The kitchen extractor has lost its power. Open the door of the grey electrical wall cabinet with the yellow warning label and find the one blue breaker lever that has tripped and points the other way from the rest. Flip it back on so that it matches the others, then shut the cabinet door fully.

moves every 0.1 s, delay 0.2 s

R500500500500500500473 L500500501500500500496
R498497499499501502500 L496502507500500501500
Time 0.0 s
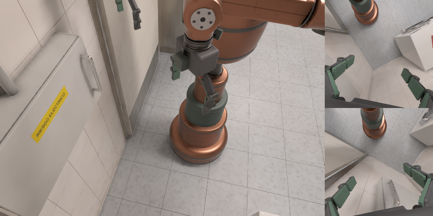C554 R470638460500600500553500415138e455586544 L525631355500600500553500415138e611580372

R494494498497501506460 L490505517499501503490
R489488496494503511460 L482510530498502506500
R484483494492504516460 L474515543496503509491
R481480493490504519460 L469518552496503511500
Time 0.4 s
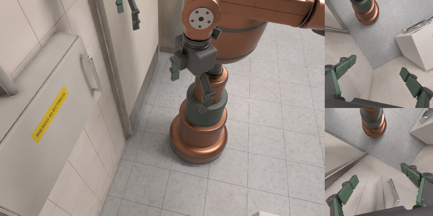C554 R468637459495600498552500414119e455585545 L522633358498600499552501415128e611580372

R480479492490504520460 L466520557495504512489
R481480493491504519460 L464521557496504513500e492502499
R483483494492504516460 L463522557495504513487e488501499
R488487495494503512460 L461522557495504514500
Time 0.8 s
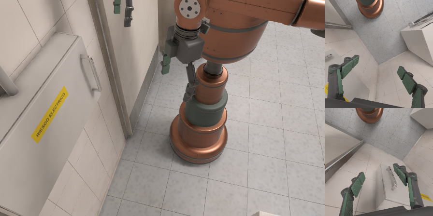C554 R463631457476596488548501412082e457579548 L512639374486599494549501413113e610581372

R493493498496502507460 L461522557495505514487
R497497499498501503460 L460522557495505515500
R499499500499500501460 L459523556495506516485
R500500500500500500460 L458524554495506517500e467514499
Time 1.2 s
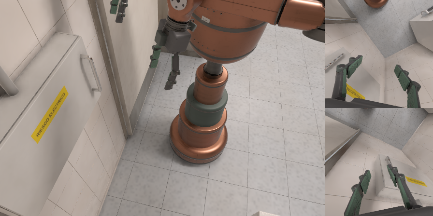C554 R460628455466593484545501411051e458576549 L502645389474596489546502411098e606582371

R500500500500499500463 L456524553494506518482
L455525551493506519500
L454525550493506521481
R500499501500500500500 L453525547493507522500
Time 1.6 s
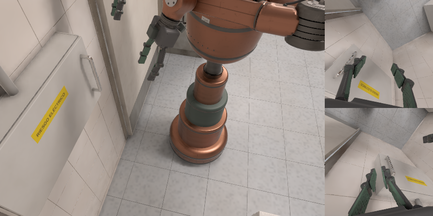C554 R459628455465592484545501411015e458576549 L489652405458590485540504408079e596585371

L453525543492507523485
L454524536492508523500e460550504
L456523530491508523500e464553506
L458521522492507523500e473554505
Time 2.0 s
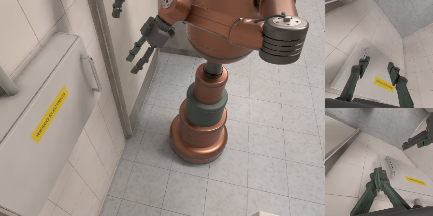C554 R459628455465592484546501411000e458576549 L474660419439577482533504406056e582596371

L462520516492507522500e480555505
L467517508493506520500e487549505
L474514503493505517500
L482509500495504513500
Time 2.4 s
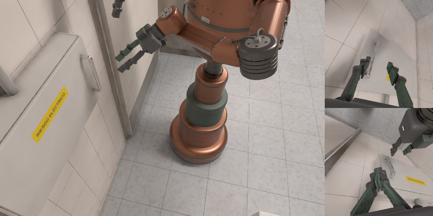C554 R459628455465592484545501411000e458576549 L461666426422559481525502403055e572612373

hold
hold
hold
hold
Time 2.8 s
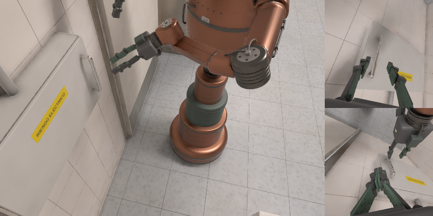C554 R459628455466592484545501411000e458576549 L456669427414548482521500402055e570622374

hold
hold
L489506498500500500496
L478513497500500500491
L465520496e479511511
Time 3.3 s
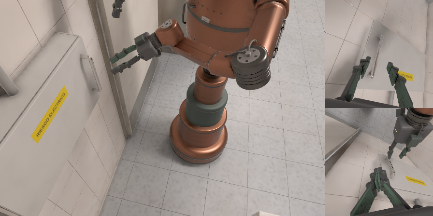C554 R459628455466592484545501411000e458576549 L455669427414547482521500402055e570623373

L459523496500501500495
L458523495
R500500500 L461521495500501500460
L468517496500500500460
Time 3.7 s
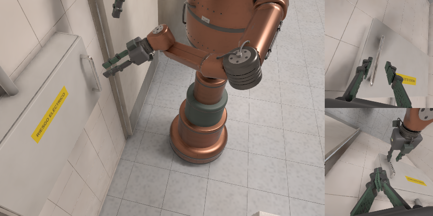C554 R459628455465592484545501411000e458576549 L445675425414547482521500402043e565626376

L476513497500500500460
L486508498
L493504500
hold
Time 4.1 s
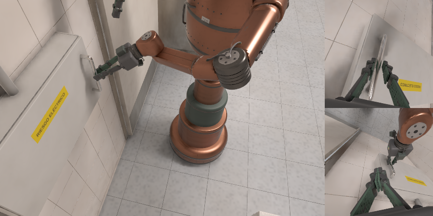C554 R459628455465592484545501411000e458576549 L435680424414547482520500402020e559630380

hold
hold
hold
hold
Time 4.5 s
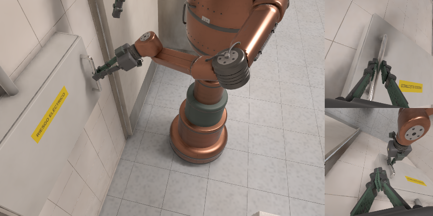C554 R460628455465592484545501411000e458576549 L435681424414547482520500402015e558631381

L507501497500501500500
L517501493500502500500e517495489
L532501487500503500500e532494481
L546501481500505500500e546491475
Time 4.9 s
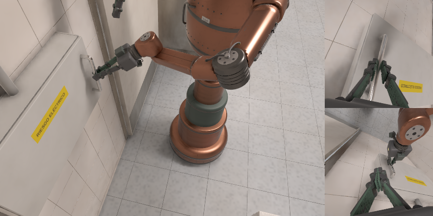C554 R459628455465592484545501411000e458576549 L435681424414547482520500402015e559631381

L559501474500505500500e561491471
L566501468500505500500e572490471
L568501463500505500500e578486474
L567501460500506500500
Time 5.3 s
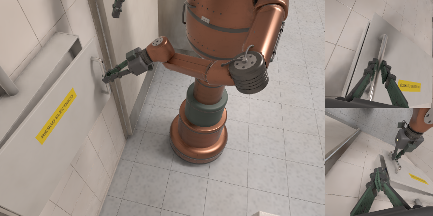C554 R459628455466592484546501411000e458576549 L448681418412547488514500401015e571629374

L566501457500506499500
L565501454500506499500
L563501451500505499500
L561500448500505500500e581480503
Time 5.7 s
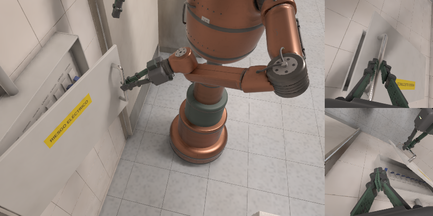C554 R459628455466592484546501411000e458576549 L469681407412546495506500400015e596625367

L558500446500505500500
L555500444500505500500
L548500447499505499500
L541500451499504499500
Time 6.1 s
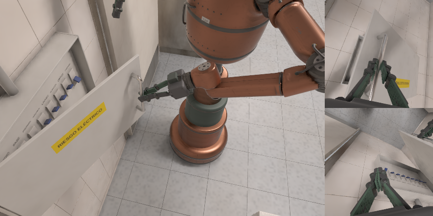C554 R459628455466592484546501411000e458577549 L490681390411546503497501400015e628619368

L536501454499503499500
L535501451500503499500
L538500444500504499500
L540500436500504499500
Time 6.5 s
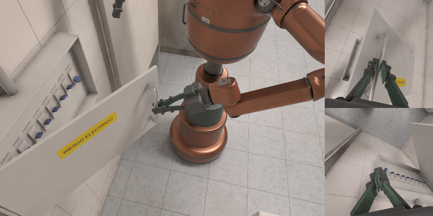C554 R460628455466592484546501411000e458577549 L501681378412546508491500400015e641622372

L540500431500505500500
L537500429500505500500
L533500429500505500500
L529500428500505500500
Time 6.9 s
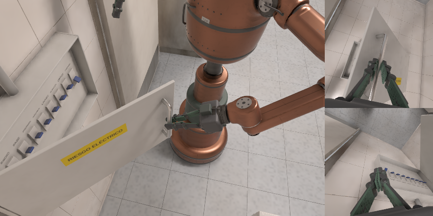C554 R459628455466592484546501411000e458577549 L514681359413547514484500401015e652628376

L527500427500505499500
L524501425500505499500
L521501424500505499500
L517501428500505500500
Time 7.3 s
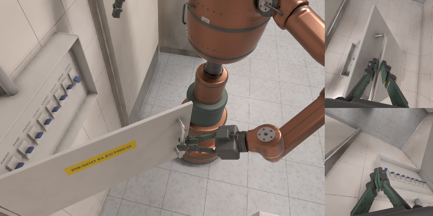C554 R459628455465592484546501411000e458577549 L525681334414547522476500403015e648632375

L513501434500504499500
L508501446500503499500
L505501458500502499500
L502501473
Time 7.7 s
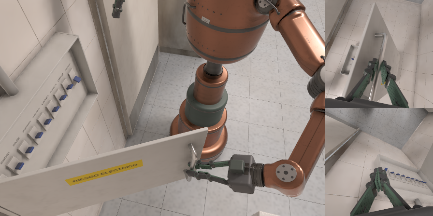C554 R459628455465592484545501411000e458577549 L530681315416546527469500405015e636637371

hold
hold
hold
hold
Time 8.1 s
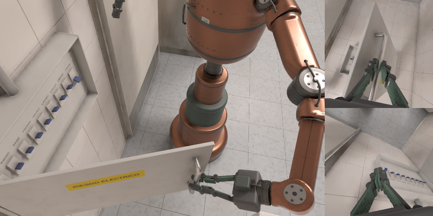C554 R459628455465592484546501411000e458577549 L532681307416547529468500405015e619640369

hold
R498510495499502503500
R496521490497504507500
R493535484495506512500
R491544479493507515500
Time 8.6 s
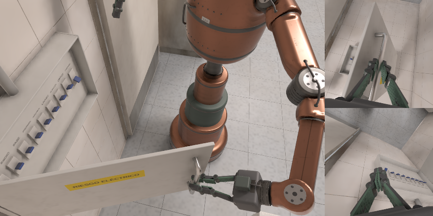C554 R459628455465592484545501411000e458577549 L532681307416547528468500405015e619640369

R488552475492508518500
R486558473491509519500
R484561471491510521500
R482562471490510521500
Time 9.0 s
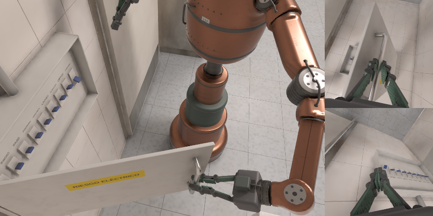C554 R457640449451585481538502408000e458580543 L532681307416547528468500405015e619640369

R480562470490510522500
R478561471489510522500
R474561472489510522500
R470559473489510522500
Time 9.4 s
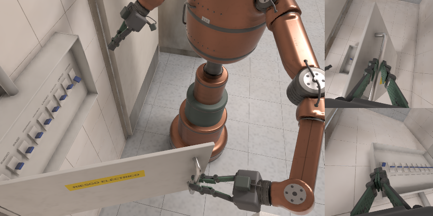C554 R452659441432571481528500404000e459588528 L532681306416547528468500405015e619640369

R464558474490510522500
R459555476490510521500e525551453
R452547479491509519500e526543459
R447539483493507516500e525533466
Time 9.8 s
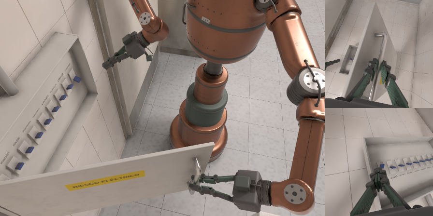C554 R443678432416551483517495402000e464602512 L532681306416547528468500405015e619640369

R447528488495504511500e518522478
R450521492e510516489
R459514495
R468509497
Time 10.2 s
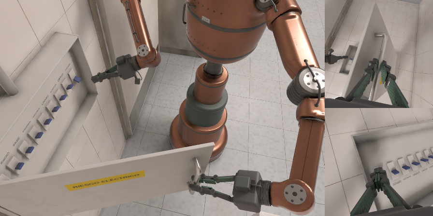C554 R429691425407534487510490401000e472614501 L532681306416547528468500405015e619640369

R480500498
R490491499
R497482500
R500478500
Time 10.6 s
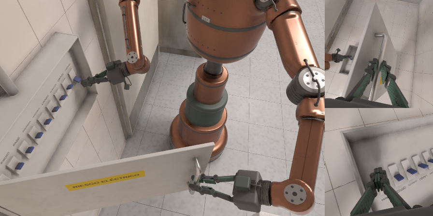C554 R418695424406532487510489401000e474618500 L532681306416547528468500405015e619639369

R501478501
R499480501
R500489501
R500494500
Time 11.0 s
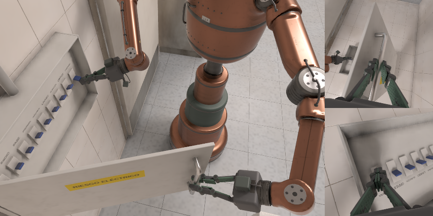C554 R417689424406532487510488401000e472613501 L532681306416547528468500405015e619639369

hold
hold
hold
hold
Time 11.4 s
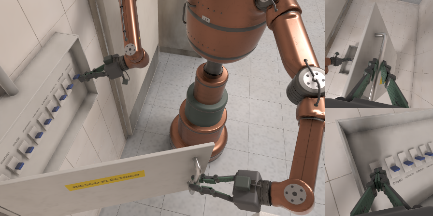C554 R417686424406532487510488401000e472611501 L532681306416547528468500405015e619639369

hold
R512496502 L497501509500499500500
R525491504 L496501519500498500500
R544485506 L493501533500496500500
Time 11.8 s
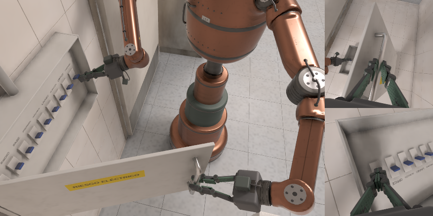C554 R417686424406532487510488401000e472611501 L532681306416547528468500405015e619639369

R556480509 L491501544500496500500e559492511
R563479514 L487501556500496500500
R565481520500501500510 L484501565500496500500
R561485531500501500508e514469491 L479501572501496500500
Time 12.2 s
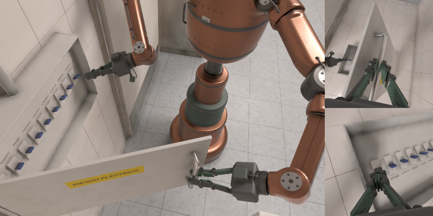C554 R428682425406532486510488401000e473607500 L531681313415547524473499404015e632637371

R555490542500501500518e516465491 L475501576501495500500
R545496555e518461492 L472501576501495500500
R536502563501501500520e512468497 L469501575500495500500
R527507569e512470498 L466501573500495500500
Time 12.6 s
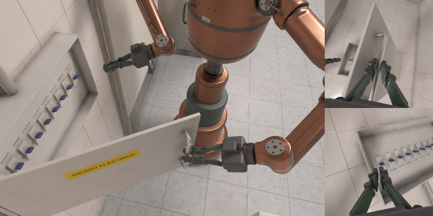C554 R448677433406532486511488401008e476598498 L526681333414547518479499402015e648633376

R520510572501502500514e507479500 L463501571500495500500
R516512572e511480496 L460501569500495499500
R513512568500502500510e508489496 L459502565500495499500
R510509555 L461502557500496500500
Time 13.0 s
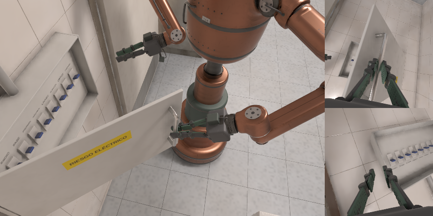C554 R458678453406532486511488401031e480588498 L516681355412547512487500401015e653629377

R507508542 L465502548500496500500
R505506530e503500497 L467501542501497500500
R503504519e505499496 L467501539501497500500
R502502510 L466501539501497500500e456485486
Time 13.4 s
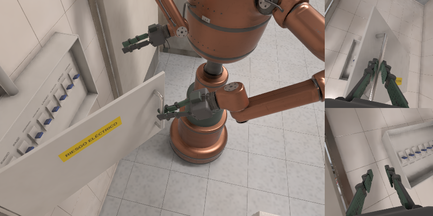C554 R462681471406532486511488401041e482586497 L504681374412547505494499400015e645623373

L464501539500497500500e453496487
L458501543500496500500e446505488
R499501501 L451501547500495499500e436513490
L445501549500495499500e426517493
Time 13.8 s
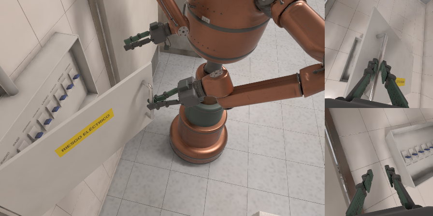C554 R463682476406532487510488401041e483585496 L494681386411546501499500400015e632617369

L441501548500495499500e422518497
L439501546500495500500e418520503
L438501544500495500500e417519509
L436501541500494500500e417518515
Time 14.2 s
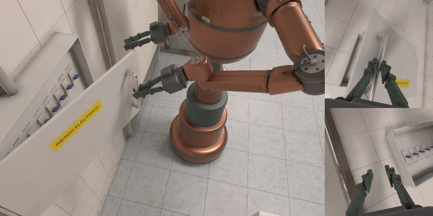C554 R463682476406532487509488401041e483585496 L478681400412547495506500400015e610622366

L434501539500494500500e418516521
L435501535500495500500e423512525
L438501531500495500500
L446501525501496500500
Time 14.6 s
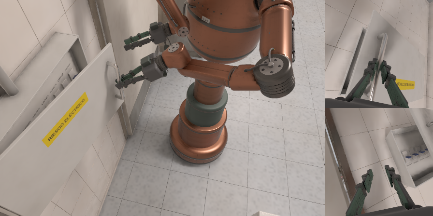C554 R463682476406532487509488401041e483586496 L456681414413547487514499401015e578629371

L454501520501497500500
L465501515501498500500
L473501511500498500500
L484501508
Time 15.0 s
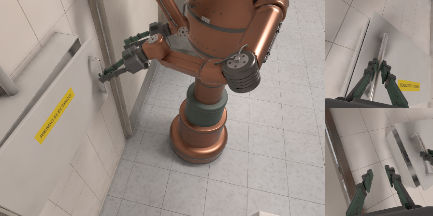C554 R463682476406532487509488401041e483586496 L440681421413547483519500402015e564631378

hold
L497501503
hold
hold
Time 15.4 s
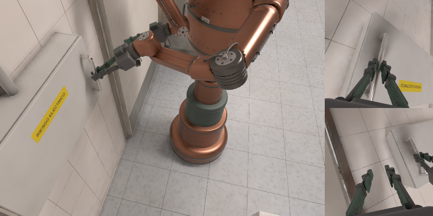C554 R463682476406532487509488401041e483586496 L433681424414547480522500403015e557632382

hold
hold
hold
hold
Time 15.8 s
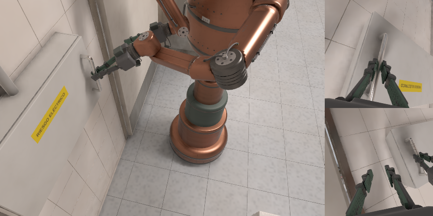C554 R463682476406532487509488401041e483586496 L433681424414547480522500403015e557632382

R499500501
hold
hold
L501501501500502500540
